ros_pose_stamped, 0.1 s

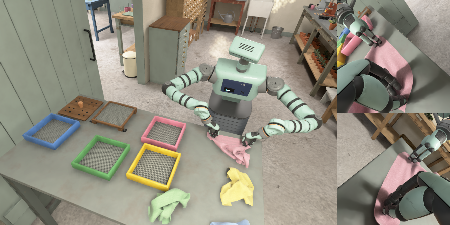R 513 -78 13, -1 -2 -100, 4 100 -2, 0, tips 13 34 105, 18 44 106, 3 44 106. L 514 127 13, -1 2 -100, -9 100 3, 8, tips 13 -29 104, 18 -52 105, 4 -48 105. Base. Camera 1404 -91 858, -74 -22 -63, -32 94 4
right_pose: {position: {x: 0.5134, y: -0.0777, z: 0.0131}, orientation: {x: -0.019, y: -1.000, z: 0.012, w: 0.003}}
right_gripper: {position: 0.0000}
right_thumb: {thumb_x: 0.0129, thumb_y: 0.0337, thumb_z: 0.1048}
right_index: {index_x: 0.0178, index_y: 0.0445, index_z: 0.1062}
right_middle: {middle_x: 0.0033, middle_y: 0.0440, middle_z: 0.1056}
left_pose: {position: {x: 0.5145, y: 0.1275, z: 0.0130}, orientation: {x: 0.044, y: -0.999, z: -0.012, w: 0.004}}
left_gripper: {position: 0.0080}
left_thumb: {thumb_x: 0.0130, thumb_y: -0.0293, thumb_z: 0.1043}
left_index: {index_x: 0.0177, index_y: -0.0517, index_z: 0.1053}
left_middle: {middle_x: 0.0037, middle_y: -0.0483, middle_z: 0.1046}
base: {forward: 0.0000, left: 0.0000, turn_left: 0.000}

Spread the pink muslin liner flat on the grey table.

right_pose: {position: {x: 0.5135, y: -0.0785, z: 0.0108}, orientation: {x: -0.019, y: -1.000, z: 0.014, w: 0.003}}
right_thumb: {thumb_x: 0.0129, thumb_y: 0.0391, thumb_z: 0.1048}
right_index: {index_x: 0.0177, index_y: 0.0384, index_z: 0.1043}
right_middle: {middle_x: 0.0033, middle_y: 0.0384, middle_z: 0.1056}
left_pose: {position: {x: 0.5148, y: 0.1285, z: 0.0109}, orientation: {x: 0.044, y: -0.999, z: -0.015, w: 0.004}}
left_gripper: {position: 0.0009}
left_thumb: {thumb_x: 0.0130, thumb_y: -0.0333, thumb_z: 0.1043}
left_index: {index_x: 0.0177, index_y: -0.0472, index_z: 0.1053}
left_middle: {middle_x: 0.0037, middle_y: -0.0452, middle_z: 0.1051}
base: {forward: 0.0000, left: 0.0001, turn_left: 0.000}
